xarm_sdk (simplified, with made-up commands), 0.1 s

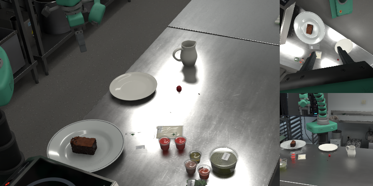R 423 -423 361, 5 0 -100, 1 100 0, 70. Camera 286 -1801 1140, 18 78 -60, 95 -29 -9
arm.set_servo_cartesian([423.0, -423.3, 360.6, 179.9, 2.8, 179.2])
arm.set_gripper_position(542)

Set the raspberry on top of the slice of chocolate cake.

arm.set_servo_cartesian([460.2, -413.2, 332.1, 180.0, 10.8, 176.7])
arm.set_gripper_position(310)
